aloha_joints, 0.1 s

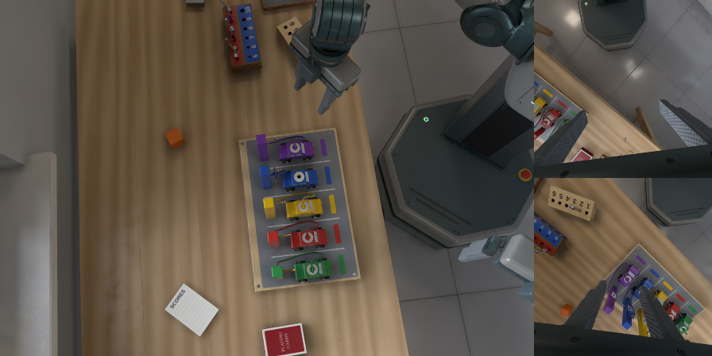R joints 8 132 -4 127 122 -68 43, 390 -462 1054, 8 -7 -99, 26 96 -4, 59. L joints 116 16 -86 96 -64 98 -97, 523 -1 1106, 0 0 -100, 0 100 0, 128. Torso joints 603. Camera 750 -291 1925, -18 -17 -97, -55 84 -4
[2.024, 0.276, -1.498, 1.669, -1.115, 1.715, -1.700, 1.00, 0.147, 2.304, -0.076, 2.217, 2.129, -1.190, 0.747, 0.46, 0.603]

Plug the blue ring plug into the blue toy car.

[2.024, 0.276, -1.498, 1.670, -1.115, 1.714, -1.699, 1.00, -0.007, 2.331, 0.006, 2.216, 2.018, -1.071, 1.062, 0.35, 0.603]
